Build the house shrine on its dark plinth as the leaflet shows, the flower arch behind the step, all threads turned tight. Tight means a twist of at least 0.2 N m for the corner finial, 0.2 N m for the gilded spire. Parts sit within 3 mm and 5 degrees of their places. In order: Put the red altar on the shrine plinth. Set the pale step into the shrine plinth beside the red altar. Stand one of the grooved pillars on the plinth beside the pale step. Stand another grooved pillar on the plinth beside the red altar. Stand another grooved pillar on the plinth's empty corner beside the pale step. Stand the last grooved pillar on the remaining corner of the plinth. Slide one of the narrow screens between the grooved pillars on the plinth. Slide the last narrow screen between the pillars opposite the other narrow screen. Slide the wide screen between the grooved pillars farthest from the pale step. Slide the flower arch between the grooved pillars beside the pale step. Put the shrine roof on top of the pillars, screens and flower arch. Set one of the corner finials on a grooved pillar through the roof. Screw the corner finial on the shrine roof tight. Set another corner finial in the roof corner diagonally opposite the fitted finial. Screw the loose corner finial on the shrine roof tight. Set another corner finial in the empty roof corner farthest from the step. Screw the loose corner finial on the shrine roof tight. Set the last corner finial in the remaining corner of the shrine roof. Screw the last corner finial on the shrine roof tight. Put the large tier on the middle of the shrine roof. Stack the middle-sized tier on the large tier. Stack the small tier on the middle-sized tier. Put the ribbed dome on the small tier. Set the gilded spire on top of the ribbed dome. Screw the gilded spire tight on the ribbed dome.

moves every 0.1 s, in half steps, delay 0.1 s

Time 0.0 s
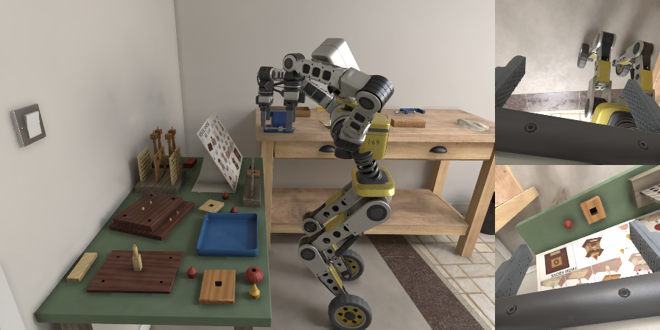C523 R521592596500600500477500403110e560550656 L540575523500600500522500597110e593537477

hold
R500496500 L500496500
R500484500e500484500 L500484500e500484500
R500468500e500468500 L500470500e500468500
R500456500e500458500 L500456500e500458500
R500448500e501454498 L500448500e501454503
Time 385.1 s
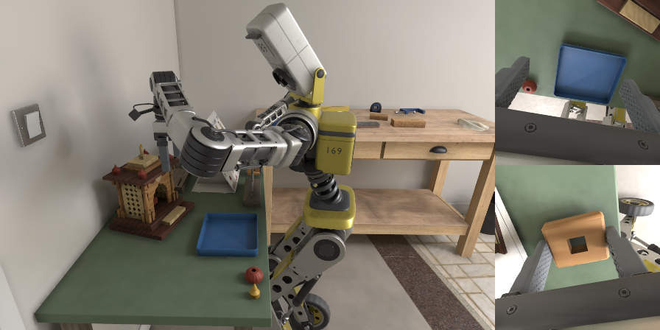C523 R507650591500600500600500498061e563566626 L448581451500600500505500600102e480551391

R500384500
R500378500
R500380500
R500390500
R500416500
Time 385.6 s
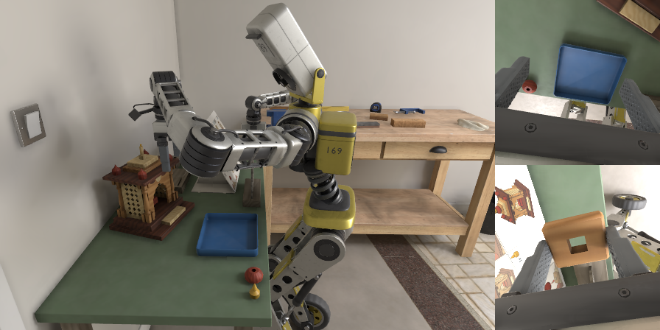C523 R507617591499600500600501498061e571563626 L448581451500600500505500600102e480551391

R498446499
R498476499
hold
R500500500
hold
B499500501
B495500508
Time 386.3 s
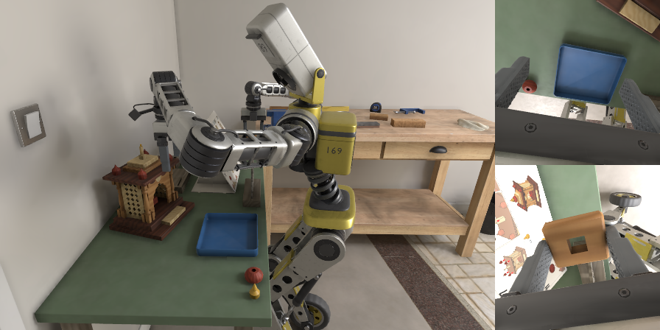C523 R507607591500600500600500498061e569562626 L448581451500600500505500600102e480551391

B487500520
B478499535
R501498498 L503498497 B470499548
L503498497 B463498559
R499498497500498500500 B458498567
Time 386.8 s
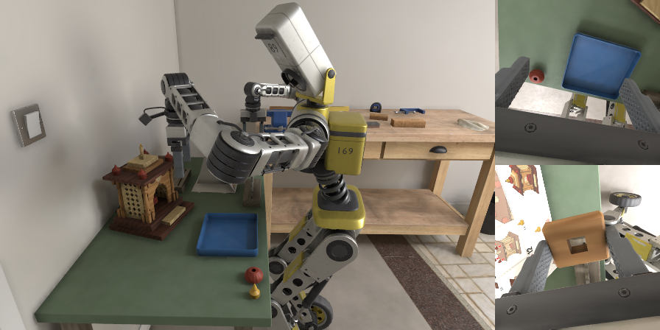C523 R506607582500600500599500510061e563562624 L464581436500600500493500600102e508551379

B456497572
R500500500 L501500498 B455497574
B456497572
B459497567
B464497559
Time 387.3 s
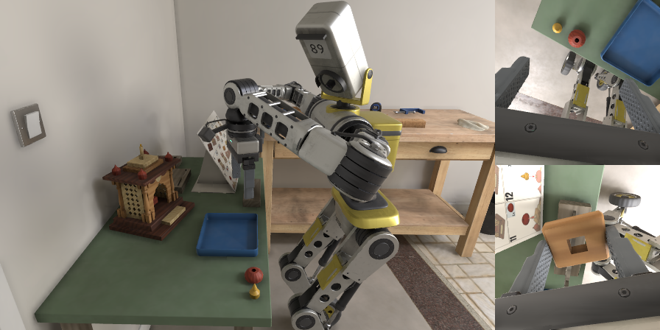C523 R508607562500600500593500537061e552562617 L507581410500600501467500594102e565551366

L497500503 B470498549
R500500503 B478499536
B487500521
B496500509
R498502501500502500500 L496502501 B503500510
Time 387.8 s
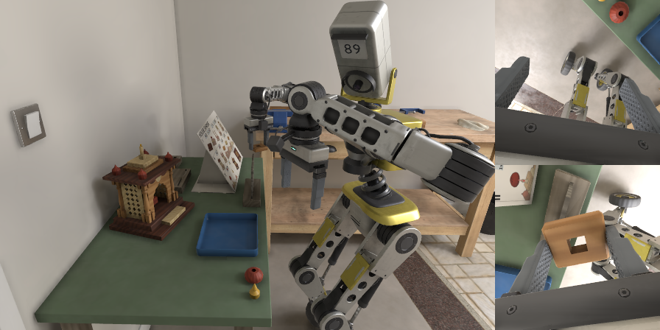C523 R512607552500600500587500550061e548562614 L532581401500600500454499589102e590551366

B508500522
R499500498500500500500 B511501538
L500500497 B513501551
B516501561
L502500499 B518501568
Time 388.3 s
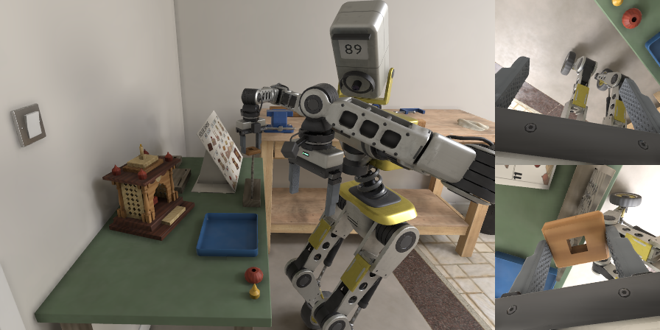C523 R502607541500600500582500558061e532562606 L537581393500600500445500584102e598551364

R499500498 B520501573
L502500499 B520502574
B520502572
B518501566
B516500558
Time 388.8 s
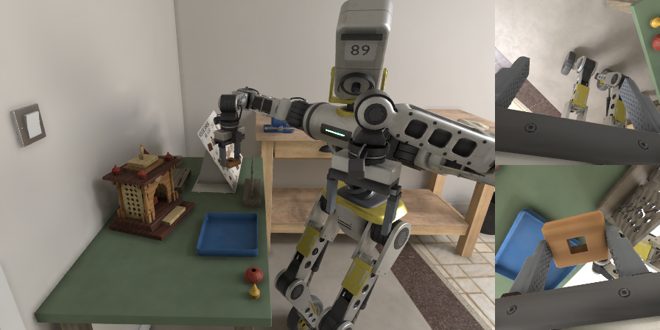C523 R482607506500600500562500579061e489562574 L559581374500600500423500564102e628551364

B513501547
L498500500 B509501534
B505500520
R501500504
L498498502
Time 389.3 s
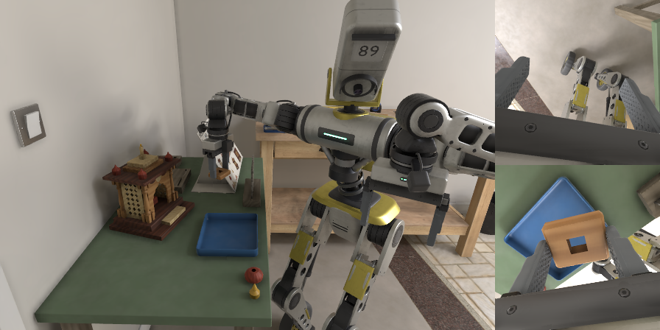C523 R477607488500600500550500586061e477562559 L570581367500600501415500553102e638551367

hold
L500500500
hold
hold
R484490503500498500500
R464478504500496500500
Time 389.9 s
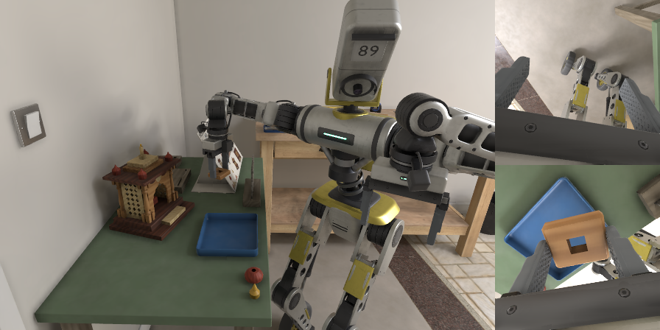C523 R477607489500600500550500586061e477562560 L569581368500600500416500554102e637551367

R434460507500494500500
R411444510500492500500
R395434513500490500500
R389430514500490502500
R387428514500490502500
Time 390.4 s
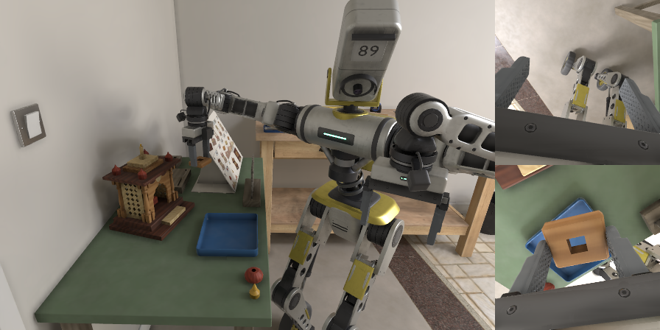C523 R455593491501600500544500590061e475559556 L569581368500600500416500554102e637551367

R387430514500488502500
R385432515502488502500e477456445
R383438513502490502500
R385460513500490502500
R392486511500490502500
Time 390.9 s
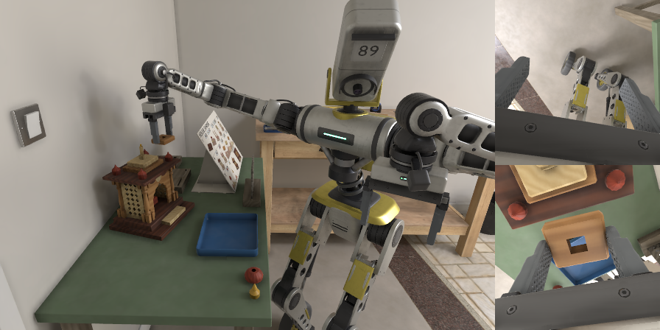C523 R424576495501600500535500594061e469549541 L570581368500600500416500554102e637551367

R422512508501492504500
R460528504
R484524503500498502500
hold
hold
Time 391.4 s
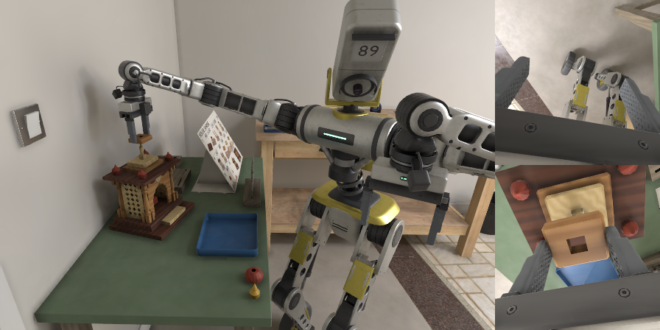C523 R411579496500600500530500595061e467548535 L569581368500600500416500554102e637551367

hold
R500512502
R500526502502502500500
R500534502
R500534502
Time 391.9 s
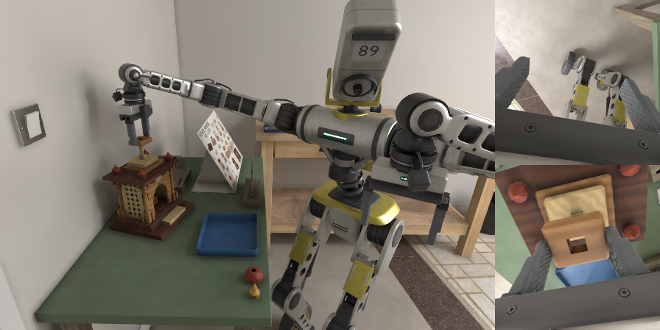C523 R411582496500600501531499595061e467550536 L569581368500600500416500554102e637551367

R500532502
R500528500
R500516500
hold
hold
